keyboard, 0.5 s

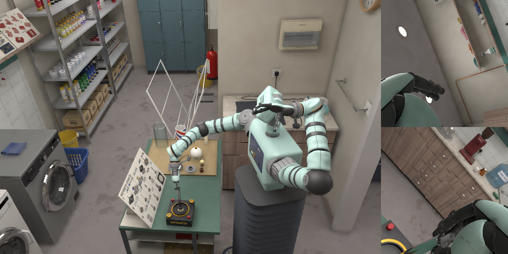R -140 1228 1187, 0 100 1, -7 1 -100, 5, tips 10 31 104, 21 51 105, 5 46 104. L 240 628 924, -71 21 -67, 68 44 -58, 81, tips 13 10 103, 18 -89 104, 3 -90 105. Base. Camera 2340, -3 57 82, 100 6 0

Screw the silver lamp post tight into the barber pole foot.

R> e57 x5 thumb 1 0 0 index 0 -2 0 L> w1
